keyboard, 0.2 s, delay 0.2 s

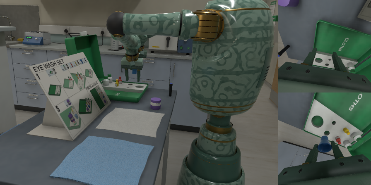R -18 285 1446, -14 96 25, -87 1 -50, 42. L -24 311 1254, 5 96 28, -98 -1 19, 52. Base. Camera 1249, 1 30 96, 100 -3 0

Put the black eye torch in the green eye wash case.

R> a3 f20 w4 x4 L> d44 r2 w13 e6
